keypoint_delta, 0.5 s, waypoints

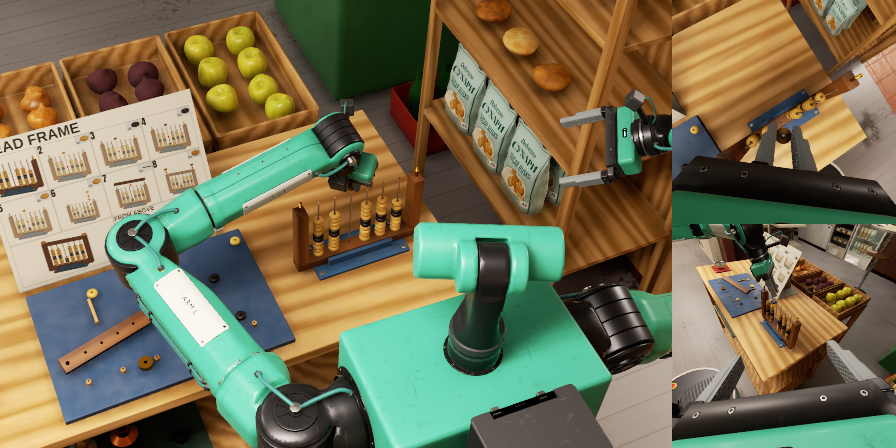R 426 1229 1244, -84 50 22, 11 -25 96, 110. L 53 1369 1295, 13 91 39, 95 0 -31, 19. Base. Camera 1588, 2 75 66, 100 -2 0

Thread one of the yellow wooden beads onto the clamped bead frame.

R500500500500500500500500500 L506512513496500502504500499 B500500500
